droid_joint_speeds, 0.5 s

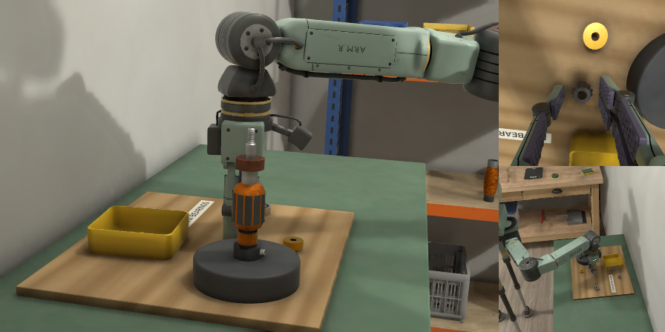R joints 70 97 -85 101 -82 94 -157, 702 -166 854, -1 0 -100, -14 99 0, 46. Torso joints 606. Camera 502 691 1160, 21 -95 -24, -97 -23 3

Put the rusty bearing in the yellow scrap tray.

[-0.03, 0.20, 0.22, -0.14, 0.22, 0.20, -0.04, 0.62, 0.000]
